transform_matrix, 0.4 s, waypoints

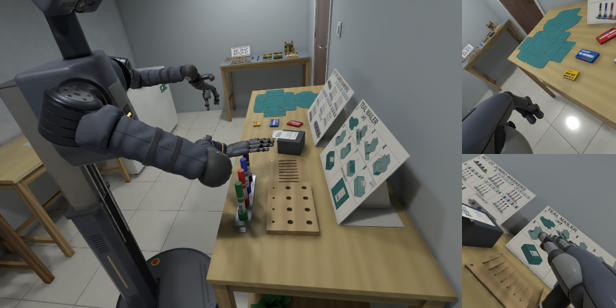R 512 56 104, 55 -2 -84, 84 -2 55, 30, tips 56 104 75, 27 144 97, 5 153 102, -17 145 97, -40 123 85. L 411 460 225, 0 0 -100, -65 -76 0, 64, tips 15 -8 125, 23 -87 126, 6 -87 126, -10 -40 66, -22 -39 60. Base. Camera 330 -768 657, 10 85 -52, 97 -19 -13
right matrix: 0.031 0.837 0.547 0.512 1.000 -0.023 -0.021 0.056 -0.005 0.547 -0.837 0.104; gripper: 0.030; thumb: 0.056 0.104 0.075; index: 0.027 0.144 0.097; middle: 0.005 0.153 0.102; ring: -0.017 0.145 0.097; little: -0.040 0.123 0.085
left matrix: 0.764 -0.645 -0.001 0.411 -0.645 -0.764 0.004 0.460 -0.003 -0.002 -1.000 0.225; gripper: 0.064; thumb: 0.015 -0.008 0.125; index: 0.023 -0.087 0.126; middle: 0.006 -0.087 0.126; ring: -0.010 -0.040 0.066; little: -0.022 -0.039 0.060
base: 0.000 0.000 0.000

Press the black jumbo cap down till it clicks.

right matrix: 0.033 0.828 0.560 0.502 0.999 -0.026 -0.020 0.010 -0.002 0.560 -0.828 0.150; little: -0.040 0.122 0.086
left gripper: 0.096; thumb: 0.015 0.012 0.124; index: 0.024 -0.106 0.124; middle: 0.006 -0.106 0.125; little: -0.021 -0.039 0.060
